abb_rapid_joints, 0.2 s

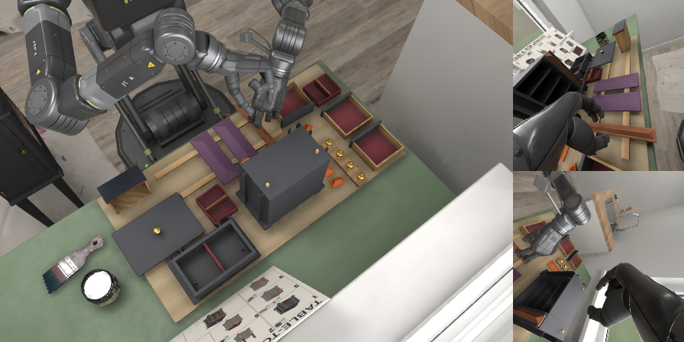R joints 91 23 -55 91 77 -75 -39, 562 -11 1126, 57 1 -82, -1 100 0, 20, tips 15 23 124, 15 71 125, 7 44 75, -10 41 66, -21 39 59. L joints 39 28 -33 111 59 -82 -8, 448 78 853, -5 -8 -100, -55 84 -4, 31, tips 15 -24 124, 24 -69 126, 7 -70 125, -10 -40 66, -22 -39 59. Torso joints 255. Base. Camera 967 -325 1887, -34 26 -90, 59 81 1
T_ROB_R: MoveAbsJ [90.9,23.2,-54.8,90.6,77.3,-75.4,-38.6], vmax, fine, tool0;
T_ROB_R: g_MoveTo 19.7;
T_ROB_R: Set_thumb [15.1,22.8,124.4];
T_ROB_R: Set_index [15.4,71.0,125.2];
T_ROB_R: Set_middle [6.6,43.8,74.5];
T_ROB_R: Set_ring [-9.9,40.7,66.1];
T_ROB_R: Set_little [-21.0,38.7,59.3];
T_ROB_L: MoveAbsJ [39.0,28.4,-32.9,110.7,58.6,-82.1,-7.6], vmax, fine, tool0;
T_ROB_L: g_MoveTo 30.7;
T_ROB_L: Set_thumb [15.3,-23.8,124.4];
T_ROB_L: Set_index [24.0,-69.4,125.6];
T_ROB_L: Set_middle [6.6,-69.6,125.1];
T_ROB_L: Set_ring [-10.1,-40.3,66.3];
T_ROB_L: Set_little [-21.5,-39.5,59.3];
Set_torso [255.2];
Set_base [0.0,0.0,0.0];

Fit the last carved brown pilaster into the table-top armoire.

T_ROB_R: MoveAbsJ [91.5,23.0,-54.4,89.5,77.7,-75.8,-39.5], vmax, fine, tool0;
T_ROB_R: g_MoveTo 19.6;
T_ROB_R: Set_thumb [15.2,22.6,124.4];
T_ROB_R: Set_index [15.3,71.3,125.3];
T_ROB_R: Set_middle [6.6,43.9,74.7];
T_ROB_R: Set_ring [-10.1,40.0,65.5];
T_ROB_R: Set_little [-21.0,38.9,58.4];
T_ROB_L: MoveAbsJ [43.0,28.2,-35.2,105.9,67.8,-84.2,-22.9], vmax, fine, tool0;
T_ROB_L: g_MoveTo 30.4;
T_ROB_L: Set_thumb [15.3,-24.0,124.0];
T_ROB_L: Set_index [23.5,-68.5,125.1];
T_ROB_L: Set_middle [6.6,-69.1,124.7];
T_ROB_L: Set_ring [-10.1,-40.3,66.5];
T_ROB_L: Set_little [-21.3,-39.5,59.3];
Set_base [-0.2,-0.1,0.0];
